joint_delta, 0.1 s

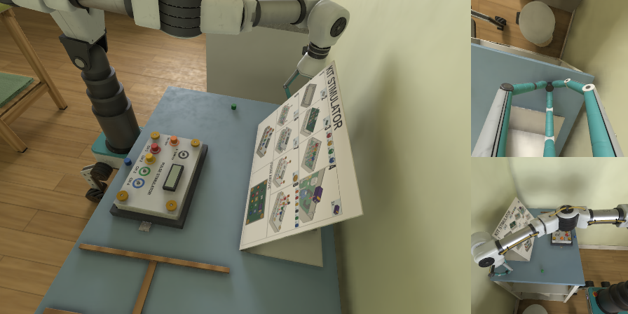R joints 93 5 -94 42 91 -85 53, 780 -66 28, 0 0 -100, 96 -27 0, 13, tips 0 -12 198, 11 6 199, -11 7 199. Torso joints 281. Base. Camera 627 -747 557, -4 62 -78, 98 16 8

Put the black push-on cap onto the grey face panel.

R547577492664527479595488t500512496i484490493m517490493 B500500500
